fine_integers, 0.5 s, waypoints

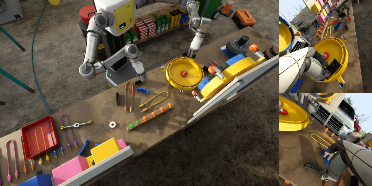R 544 -254 98, 0 0 -100, 96 -29 0, 47, tips 13 18 134, 26 82 136, 7 82 135, -11 43 71. L 715 155 161, -1 12 -99, -36 93 12, 5, tips 17 -41 134, 25 -63 135, 6 -61 135, -11 -47 60. Base. Camera 949 -706 1024, -30 32 -90, 73 68 0
54437,-25417,9820,25196,18733,-24,4747,1328,1841,13417,2605,8192,13593,673,8223,13530,-1101,4323,7103,71536,15523,16065,-5680,30747,1964,460,1697,-4109,13426,2492,-6281,13497,646,-6096,13532,-1069,-4709,6006,0,0,0

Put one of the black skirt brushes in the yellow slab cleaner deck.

54413,-25442,9814,25142,18765,-71,2917,1437,2810,13420,2505,7373,13518,673,7376,13534,-1103,4322,7112,71518,15024,13642,-5477,30474,3916,0,1697,-6009,12826,2386,-5378,13121,595,-4996,12987,-1068,-4716,6009,1,-5,2
